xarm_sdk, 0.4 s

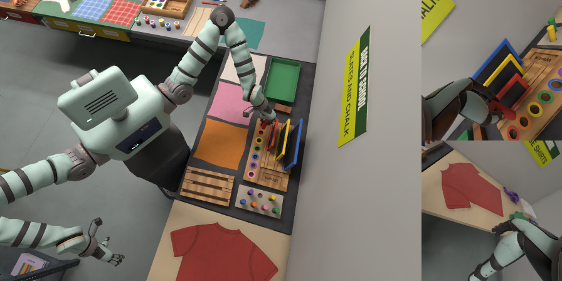R 345 -364 173, -12 0 -99, 99 0 -12, 81, tips 13 -10 103, 18 89 104, 3 90 105. L 368 488 169, 1 -1 -100, -88 -48 0, 15, tips 14 -23 105, 19 -51 106, 3 -50 105. Base. Camera 546 46 1049, -30 19 -93, 66 75 -6
right.set_servo_cartesian([345.0, -363.9, 172.7, -173.0, 0.0, 90.1])
right.set_gripper_position(850)
right.move_thumb(12.6, -10.3, 103.3)
right.move_index(17.8, 89.0, 104.3)
right.move_middle(3.4, 89.6, 105.3)
left.set_servo_cartesian([368.2, 488.1, 169.2, -179.9, -0.6, -61.6])
left.set_gripper_position(159)
left.move_thumb(13.6, -22.9, 104.8)
left.move_index(18.9, -50.7, 106.3)
left.move_middle(3.4, -50.3, 105.4)
base.move(0.0, 0.0, 0.0)

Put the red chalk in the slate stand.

right.set_servo_cartesian([345.1, -363.5, 173.0, -173.0, 0.0, 90.1])
left.set_servo_cartesian([341.3, 530.1, 143.8, -180.0, -0.2, -58.3])
left.set_gripper_position(6)
left.move_thumb(15.5, -35.7, 101.7)
left.move_index(17.2, -41.4, 103.1)
left.move_middle(3.8, -46.9, 103.7)
base.move(0.0, 0.1, 0.0)
